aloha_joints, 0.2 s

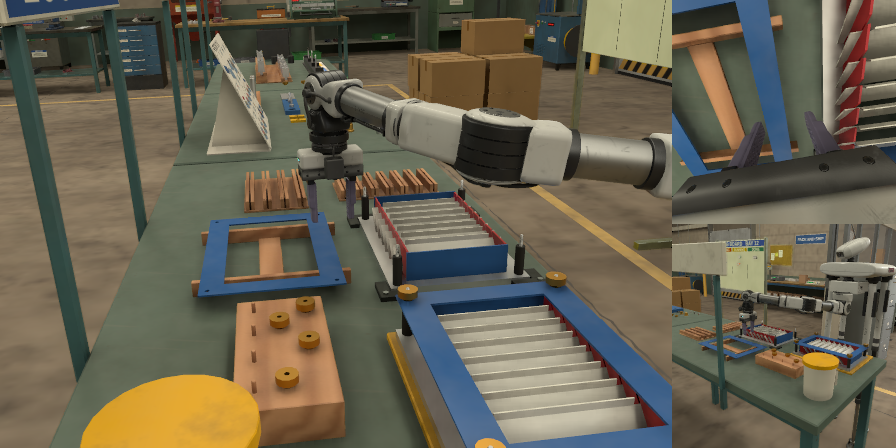R joints 3 98 89 62 84 95 20, 774 -364 94, 0 0 -100, -100 -7 0, 56. Torso joints 689. Base. Camera 897 719 488, -11 -93 -36, -99 13 -3
[0.051, 1.707, 1.547, 1.087, 1.458, 1.661, 0.352, 0.51, 0.689, 0.000, 0.000, 0.000]

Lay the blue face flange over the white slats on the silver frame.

[0.097, 1.682, 1.565, 0.990, 1.481, 1.636, 0.476, 0.51, 0.689, 0.000, 0.000, 0.000]
